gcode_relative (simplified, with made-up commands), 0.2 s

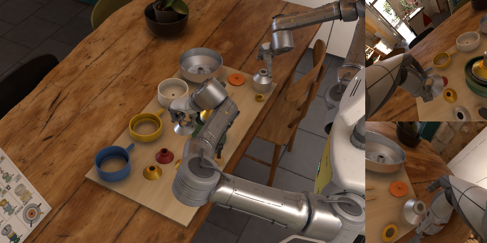R 375 -645 129, 0 0 -100, 42 -91 0, 104, tips 9 -11 133, 25 111 135, 7 113 135, -11 44 72. L 595 -118 255, -1 -1 -100, -97 26 1, 12, tips 16 -31 122, 18 -70 124, 7 -48 68, -11 -47 61. Base. Camera 314 924 1396, 18 -67 -72, -97 -25 -1

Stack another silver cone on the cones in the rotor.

T2 G91 G1 X-14.3 Y-40.0 Z12.0 A-1.3 B0.1 C0.1 S0.0
